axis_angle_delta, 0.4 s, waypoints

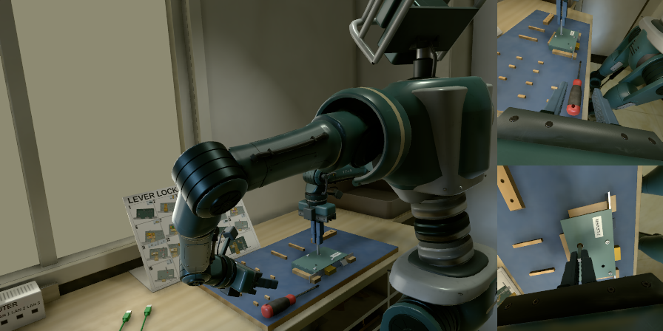R 360 -28 92, 0 0 -100, -100 -2 0, 6. L 258 287 118, 0 -87 -49, -100 1 0, 45. Base. Camera -350 806 550, 76 -62 -19, -64 -77 -7

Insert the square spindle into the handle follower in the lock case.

right position: 0.0 0.0 -0.7; gripper: 0.0
base: 0.0 0.0 0.0
